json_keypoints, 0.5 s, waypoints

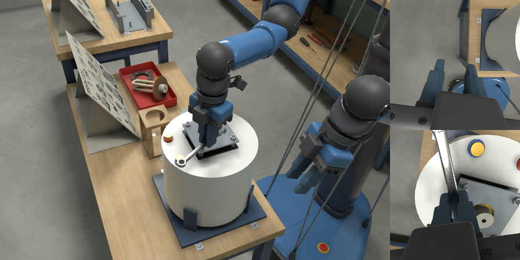R 582 -10 1035, 5 1 -100, 29 -96 0, 13. L 516 227 1083, 36 -12 -93, -32 -95 0, 30. Base. Camera 955 526 1691, -38 -61 -69, -85 52 1
{"right": {"points": [576.2, -11.4, 1154.8, 576.8, 6.2, 1034.9, 586.6, -25.5, 1034.9]}, "left": {"points": [472.7, 242.1, 1194.4, 507.7, 203.7, 1083.5, 523.7, 250.9, 1083.4]}, "base": [0.0, 0.0, 0.000]}

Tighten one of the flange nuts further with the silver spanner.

{"right": {"points": [631.6, -72.1, 1142.3, 630.1, -60.7, 1022.4, 640.6, -77.8, 1022.3]}, "left": {"points": [473.6, 241.5, 1194.2, 508.5, 203.1, 1083.2, 524.5, 250.3, 1083.1]}, "base": [0.1, -0.1, 0.000]}
